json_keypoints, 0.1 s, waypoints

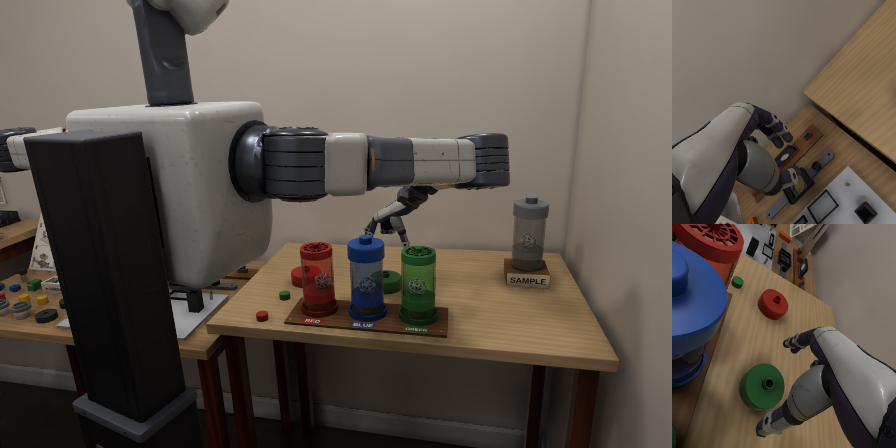R 581 -144 952, 0 0 -100, 7 100 0, 96, tips 15 -12 123, 24 106 124, 6 106 125, -10 40 66, -22 39 59. L 467 390 1093, 1 0 -100, -100 0 -1, 32, tips 15 -24 124, 24 -70 125, 6 -70 125, -10 -40 66, -22 -39 60. Base. Camera -494 -608 1391, 83 48 -30, 48 -87 -5
{"right": {"points": [581.4, -144.0, 1072.4, 577.0, -202.2, 952.6, 584.7, -86.4, 952.2], "thumb": [14.9, -12.1, 122.9], "index": [23.6, 105.8, 124.3], "middle": [6.4, 106.2, 125.5], "ring": [-10.1, 40.4, 66.1], "little": [-21.8, 39.4, 59.3]}, "left": {"points": [465.7, 389.5, 1212.8, 441.2, 389.9, 1092.5, 492.8, 389.7, 1093.0], "thumb": [14.8, -23.5, 124.0], "index": [23.7, -70.0, 125.4], "middle": [6.2, -70.2, 125.3], "ring": [-10.3, -40.0, 65.8], "little": [-21.8, -38.7, 59.8]}, "base": [0.0, 0.0, 0.000]}

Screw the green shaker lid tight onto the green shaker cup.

{"right": {"points": [601.7, -126.1, 1031.1, 602.3, -184.4, 911.3, 602.6, -68.4, 910.9], "thumb": [15.0, -12.2, 122.8], "index": [24.2, 106.1, 124.2], "middle": [6.4, 106.2, 125.3], "ring": [-10.1, 40.3, 65.4], "little": [-21.6, 39.4, 59.3]}, "left": {"points": [466.2, 389.4, 1213.3, 441.8, 389.7, 1093.1, 493.2, 389.3, 1093.6], "thumb": [15.0, -23.9, 124.0], "index": [23.7, -70.4, 125.0], "middle": [6.1, -70.9, 125.3], "ring": [-10.4, -39.9, 65.7], "little": [-21.5, -38.7, 59.9]}, "base": [0.1, -0.1, 0.000]}
